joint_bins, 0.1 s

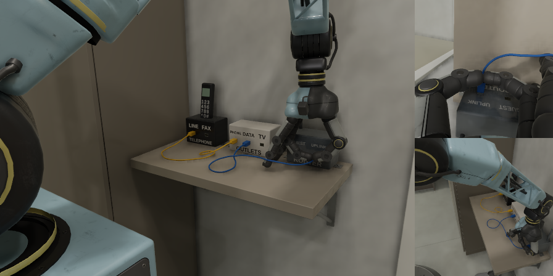R joints 24 40 28 100 -29 50 -79, 726 -66 32, -5 -8 -100, -14 99 -7, 0, tips 0 -12 157, 30 100 174, 0 8 159, -30 102 174. Torso joints 331. Camera -29 -351 329, 75 59 -29, 61 -79 -3

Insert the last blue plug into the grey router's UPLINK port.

128 128 128 128 128 128 128 0 128 128 128 128 128 128 128 128 128 128 128 128 128
